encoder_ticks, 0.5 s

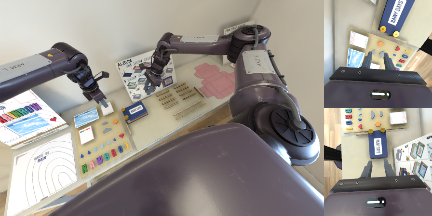R joints 94 51 -106 88 -57 26 42, 539 -183 196, 0 50 -87, 100 0 0, 34. L joints 102 11 -115 68 -73 19 -108, 574 67 203, 0 0 -100, -97 -24 0, 34. Torso joints 804. Base. Head -31 58. Camera 117 -37 700, 45 -27 -85, -51 -86 0
3120,2628,837,3049,1398,2345,2527,34,3205,2171,745,2826,1218,2262,814,34,804,0,0,2048,1698,2707

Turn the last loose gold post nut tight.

done
